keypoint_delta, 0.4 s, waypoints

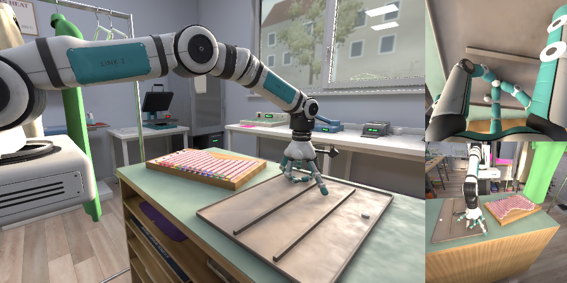R 293 294 685, 0 100 0, -100 0 7, 18, tips 0 -16 132, 113 -37 129, 10 14 132, -10 14 132, -112 -36 129. Base. Camera 299, 0 21 98, 100 2 0

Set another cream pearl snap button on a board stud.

R501501500490500500506499499t500505499i496501503m498496499r502498500l503501503 B500500500
